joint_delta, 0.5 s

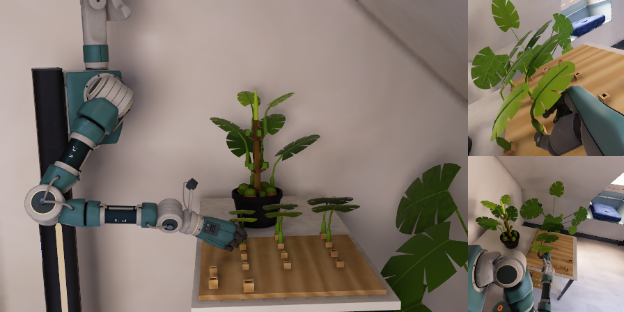R joints -40 14 24 119 51 -23 45, 371 -310 61, 67 55 -51, 61 -79 -5, 15, tips 15 26 124, 15 68 126, 6 44 74, -10 40 66, -21 39 60. Torso joints 738. Base. Camera -196 -1810 594, 35 92 -19, 93 -36 -2

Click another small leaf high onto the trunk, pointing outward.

R541477485485459483502501t500500500i500500500m500500500r500500500l500500500 B500500500
